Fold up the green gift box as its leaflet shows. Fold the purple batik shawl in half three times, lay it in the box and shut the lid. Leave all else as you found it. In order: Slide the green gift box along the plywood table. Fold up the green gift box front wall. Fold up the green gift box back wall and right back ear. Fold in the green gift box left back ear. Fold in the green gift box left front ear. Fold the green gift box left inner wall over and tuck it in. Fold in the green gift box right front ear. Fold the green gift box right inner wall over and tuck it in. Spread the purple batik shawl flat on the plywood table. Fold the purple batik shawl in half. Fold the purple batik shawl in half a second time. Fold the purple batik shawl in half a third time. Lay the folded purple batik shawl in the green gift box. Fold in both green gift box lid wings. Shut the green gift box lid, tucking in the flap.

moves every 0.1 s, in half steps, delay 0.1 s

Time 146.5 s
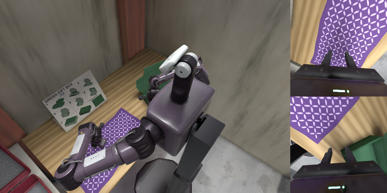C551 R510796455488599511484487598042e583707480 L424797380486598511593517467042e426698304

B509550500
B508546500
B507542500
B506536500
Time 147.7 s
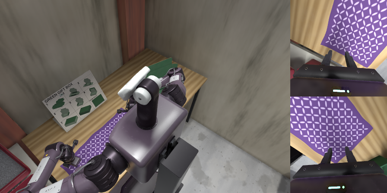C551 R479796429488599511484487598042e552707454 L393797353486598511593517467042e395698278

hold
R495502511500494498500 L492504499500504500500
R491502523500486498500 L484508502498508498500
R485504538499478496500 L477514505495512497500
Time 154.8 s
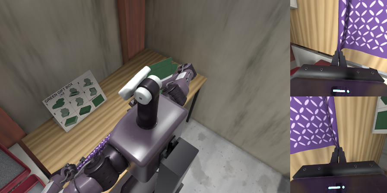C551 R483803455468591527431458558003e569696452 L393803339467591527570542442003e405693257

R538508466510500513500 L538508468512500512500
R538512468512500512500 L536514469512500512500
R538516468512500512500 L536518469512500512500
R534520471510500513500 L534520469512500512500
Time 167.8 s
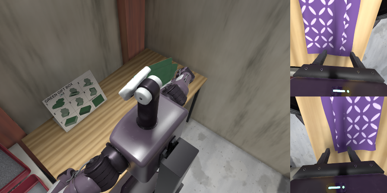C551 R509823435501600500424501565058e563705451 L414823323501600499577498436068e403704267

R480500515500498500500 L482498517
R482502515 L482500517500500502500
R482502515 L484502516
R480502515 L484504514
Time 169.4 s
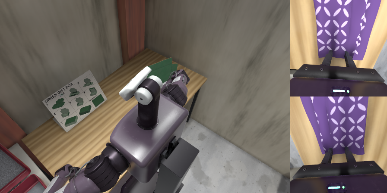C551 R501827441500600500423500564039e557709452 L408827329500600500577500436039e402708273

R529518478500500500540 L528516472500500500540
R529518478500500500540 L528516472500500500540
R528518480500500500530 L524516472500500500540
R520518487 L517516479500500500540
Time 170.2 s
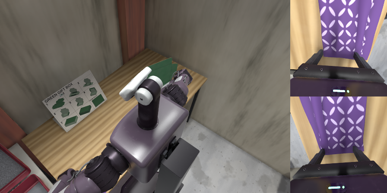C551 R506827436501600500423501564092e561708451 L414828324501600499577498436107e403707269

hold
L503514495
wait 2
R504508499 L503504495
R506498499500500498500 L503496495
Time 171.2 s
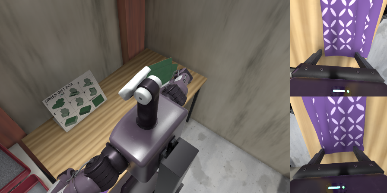C551 R507824436501600499424502564095e562706451 L414824323500600500576500435108e402704267

hold
hold
R502504500
hold
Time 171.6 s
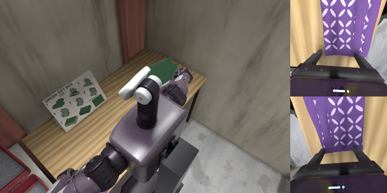C551 R507824436502600499423502564095e562706451 L414824323500600500576500435108e402704267

R504502497500500500460 L504504497500500500460
R504502497500500500460 L507504495500500498460
R503504495500500500460 L513502490500500498460
R505504493 L516502486
R507504493 L520502485500500500460
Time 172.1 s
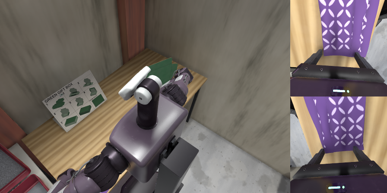C551 R507824436502600499423502564095e562706451 L415824322501600499576499435100e403704267

R507504493500500500460 L522502485500500498460
R505504493500500500471 L518504485498500498469
R503504495 L514504488
R504506497 L509506493
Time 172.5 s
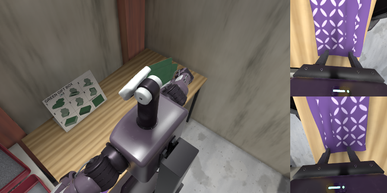C551 R508824434502600499423502564055e563706451 L419824319501600499576498436057e404704265

R504512497 L504512497
R502516498 L502516500
R500518500 L502518500
R502518500 L502518498
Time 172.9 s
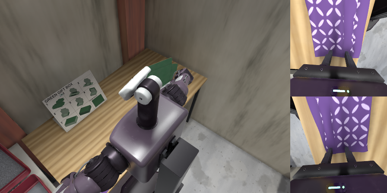C551 R508826434502600499423502564040e562707451 L420826318502600498576498436040e404705266

R502516500 L502516498
R502518500 L502518498
R502520500 L502518498500500498500
hold
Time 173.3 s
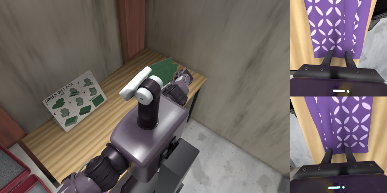C551 R508827434501600499423502564040e562708451 L420827319501600499576498436040e404706266

hold
R506516497497502496500 L503518495497500496500
R509514495495502495500 L505516493
R518512487493500495500 L509512489495500493500
R528510480493500493497 L514510484493500491500
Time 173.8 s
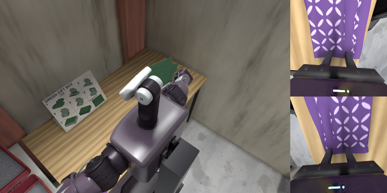C551 R508827434502600498424503565041e561708451 L420827319502600498576498436040e404706266

R535510475495500493509 L521510477495500493497
R539510474 L526510472497500494509
R541510472e506494499 L528510470
R539510472 L526512472
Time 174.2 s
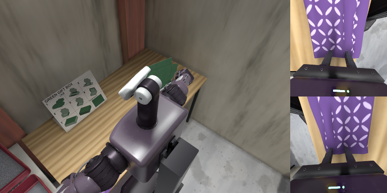C551 R513827431504600496424506565038e564707450 L423827316505600497576494436041e404705265

R535510473 L525510474
R535510473 L528510472
R537510473 L527510474
R537510473 L527510474
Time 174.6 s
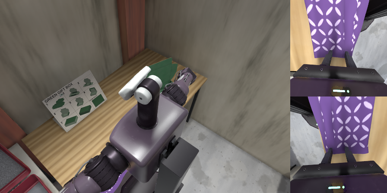C551 R519827426504600496424506565040e567705450 L427827312505600497576494436040e405704263

R534510471 L527510474
R535510473 L527510474
R536510471 L527510474
R534510471 L527510474
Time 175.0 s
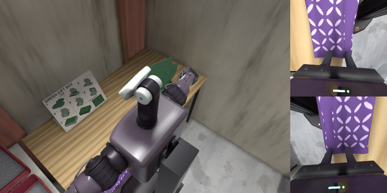C551 R525827421504600496424506565040e570703449 L432827308505600497576494436040e407703260

R529510476 L523510479
R524510483 L518510483
hold
L507510491
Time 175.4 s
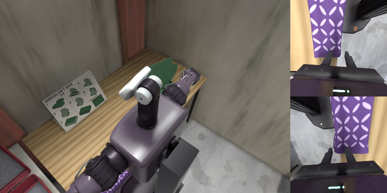C551 R529827417504600496424506565040e572702448 L436827305505600497576494436040e407703259

R509510495
hold
hold
hold
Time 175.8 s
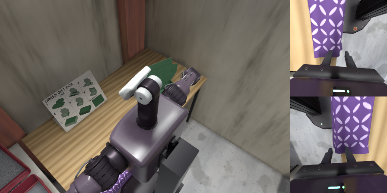C551 R530827417504600496424506565040e572702448 L436827305505600497576494436040e408703259

hold
hold
hold
hold
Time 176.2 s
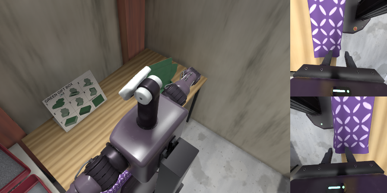C551 R530827417504600496424506565040e572702448 L436827305505600497576494436040e408703259

hold
hold
hold
hold
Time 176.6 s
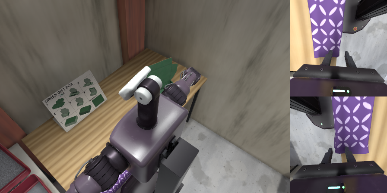C551 R530827417504600496424506565040e572702448 L436827305505600497576494436040e408703259

hold
hold
hold
hold
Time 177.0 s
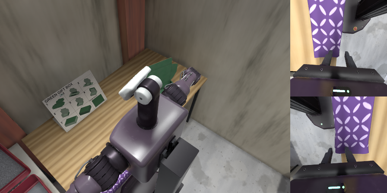C551 R530827417504600496424506565040e572702448 L436827305505600497576494436040e408703259

hold
hold
hold
hold
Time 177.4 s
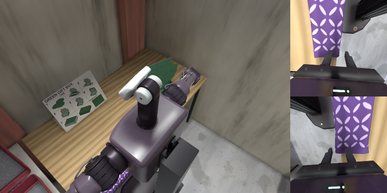C551 R530827417504600496424506565040e572702448 L436827305505600497576494436040e408703259

hold
hold
hold
hold
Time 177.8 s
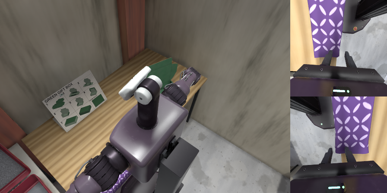C551 R530827416504600496424506565040e572702448 L436827305505600497576494436040e408703259

hold
hold
R500510502 L496510501
R489510512 L485510508496500499500
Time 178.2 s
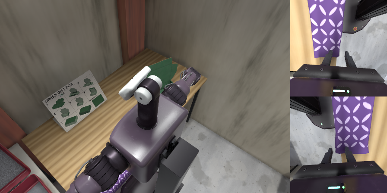C551 R530827417504600496424506565040e572702448 L436827305505600497576494436040e407703259

R475512524 L471512522
R463512535 L460512532e486512528
R459512540 L455512539
R459512538 L451512537
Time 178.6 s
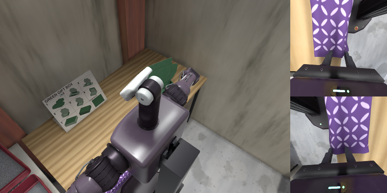C551 R525827420505600496424507565039e570704449 L431827308505600496576493436039e406704262

R459514538 L455512537
R459514538 L455514537
R459514538 L455514537
R459514538 L455514537
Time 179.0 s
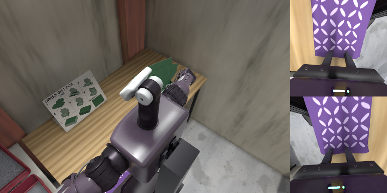C551 R517827428505600496424507565039e565706450 L422827316505600496576493435039e404706266

R459514538497500496500e461516507 L455514537
R461514536 L455514537
R459516538 L457516536
R461516538 L455516537
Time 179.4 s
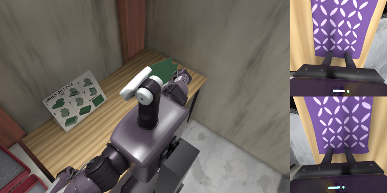C551 R508827435505600495424507564039e559708451 L413827324505600496576493436039e402707272

R461516538 L454516535
R461516538 L454516535
R461518536 L455516537
R459518536 L456516534495500497500
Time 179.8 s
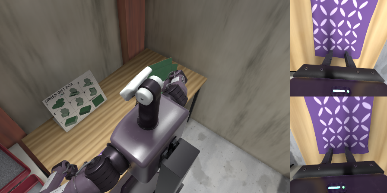C551 R499827442505600495424507564039e553711452 L404827332505600496576494436039e400709278

R461518538 L456518534
R463518537 L458518534e493510549
R470518528 L466518529
R477518521 L474518520
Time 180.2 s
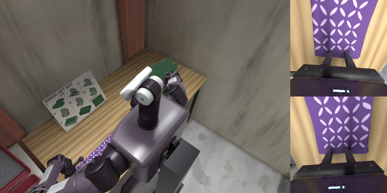C551 R491827450505600495424507564039e546713452 L395827339505600495576493435038e399711286

R489518512 L485518510
hold
hold
hold
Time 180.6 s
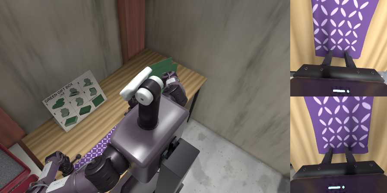C551 R488827452505600495424507564039e543714452 L391827342505600495576493436039e398711289

R500500500500500498505 L502500498500500498505
R499482496500502498500 L504482501500502500500
R493466481505512503500 L510466517502512502500
R493460463509522509500 L518458528505524503500
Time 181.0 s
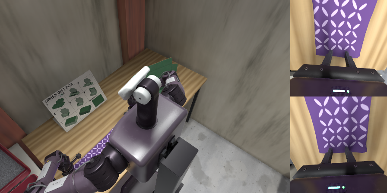C551 R487824452505600496425507566040e544713453 L391824343505600495575493434042e398710288

R491470453507528509500 L525468535505530503500
R484482454505530509500 L524482539504530501500
R480490456505530507500e500504498 L522490543502530500500
R480494456505530507500 L522494543502532500500
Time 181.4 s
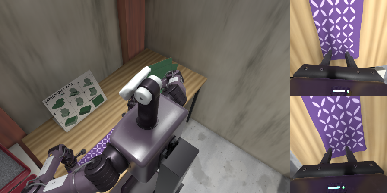C551 R484818442498600501441498581044e549711453 L396818351502600498559497419044e396708289

R480494456505530507500 L524494545502532502500
R480496454505532507500 L526494543502532502500
R478496455503532510500 L526496545502532500500
R476498455503530510500 L524500545500530500500
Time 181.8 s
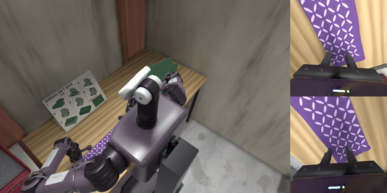C551 R478816431492599507465491593044e548715451 L402816363501600499534499406044e396709299

R476500455503530508500 L526502545500530500500
R473500453501530508500 L528502545502532500500e503498548
R474502455501532510500 L528500545502532500500
R472502457499532510500 L528502543500530500500
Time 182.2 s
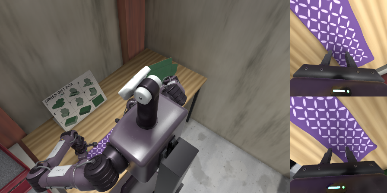C551 R473815422488599510486488598044e546719448 L407816372501600499513499401044e396709307

R472502457497530510500 L528504541500530500500
R472502457497530510500 L526502539500532500500
R472504457497530510500 L526504539500532500500
R472504459497530510500e483522482 L526504539502530500500
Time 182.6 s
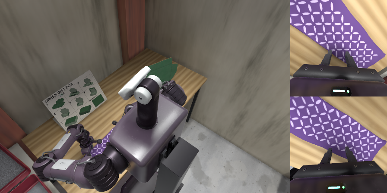C551 R467816413483598512511490599044e543725444 L413816381501600499489499401044e398710318

R474506459497530510500 L526504541502530500500
R472506461497530510500 L526506541500532500500
R472506459497530510500 L528508541500532500500
R472508457497530510500 L528508543502530500500
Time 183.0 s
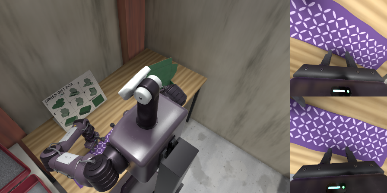C551 R460817405479597514534494594044e540731439 L418817390501600498465499406044e402710328

R469510454495530509500 L530508544502530500500
R467512454497530508500 L532512544500532500500
R465524450499530506500 L535524546500530500500
R467538454498526502500e452524462 L534536542502526500500
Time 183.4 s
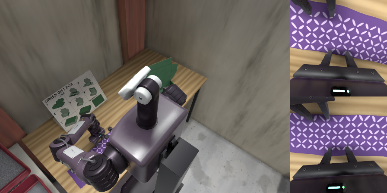C551 R452820393477596518558499581044e534739429 L426820402501600498442500419044e411711342

R479542469498516500500 L522542525502516500500
R492538489 L509540509
R499524496500500502500 L504526499
L502508498500500502500
